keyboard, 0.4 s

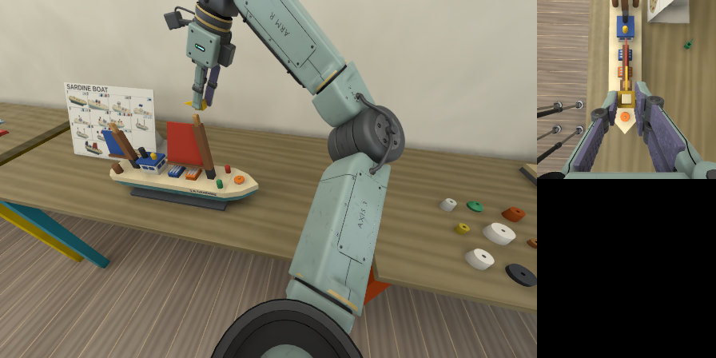R -162 180 462, -40 91 8, 20 0 98, 21. Base. Head 12 44. Camera 1333, 0 70 72, 100 0 0

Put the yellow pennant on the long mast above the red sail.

> a18 f9 w4 j1 x20
